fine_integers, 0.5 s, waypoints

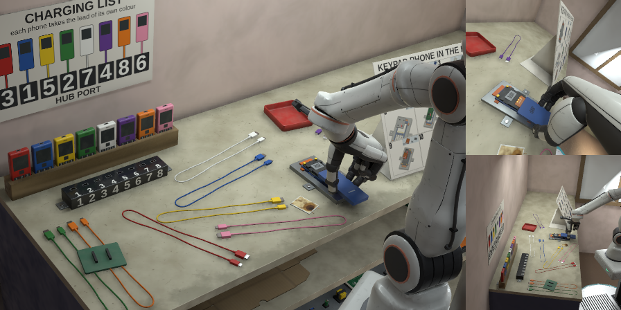R 341 -308 47, 7 0 -100, -36 -93 -2, 45, tips 21 35 177, 34 101 178, 9 102 177, -14 61 79, -31 59 72. Camera -144 1156 1139, 39 -72 -57, -85 -52 8
34101,-30766,4704,-30783,5729,-1047,4527,2068,3496,17675,3388,10144,17755,895,10162,17697,-1411,6139,7947,-3100,5950,7173

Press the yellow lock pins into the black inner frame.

34026,-30614,3724,-30620,5670,-950,3016,2523,7558,16351,3208,8335,17378,795,8362,17197,-1419,6146,7942,-3072,5948,7171
